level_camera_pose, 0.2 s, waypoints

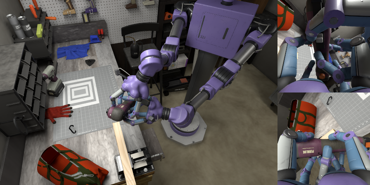R -64 670 512, -45 86 -23, 81 50 31, 74, tips 0 -56 177, 42 -7 176, -6 38 175, -44 5 175. L -53 690 550, -96 0 28, -5 -98 -19, 105, tips 0 62 179, 64 0 179, 0 -63 179, -61 1 179. Camera 948, 0 74 68, 100 -1 0
R484667378455586477581550531074t500500500i500500500m500500500r500500500 L487673388404500528495402481105t500500500i500500500m500500500r500500500

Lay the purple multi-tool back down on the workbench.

R484666378455586477581550531060t500511497i463512481m510470485r530492486 L487673388404500528495402481104i498500500m500501500
